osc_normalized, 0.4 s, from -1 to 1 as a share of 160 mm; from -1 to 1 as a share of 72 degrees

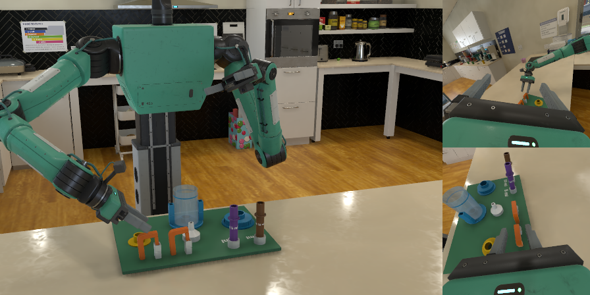R 671 -225 991, 5 76 -65, 100 -7 0, 40. L 488 58 1298, 52 -85 -7, -78 -45 -43, 110. Base. Camera 1792 -449 1515, -90 34 -28, 36 93 0

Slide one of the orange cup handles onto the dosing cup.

[0.005, 0.063, -0.152, 0.005, -0.005, 0.000, 0.27, 0.000, 0.000, 0.000, 0.000, 0.000, 0.000, -1.00, 0.000, 0.000, 0.000]
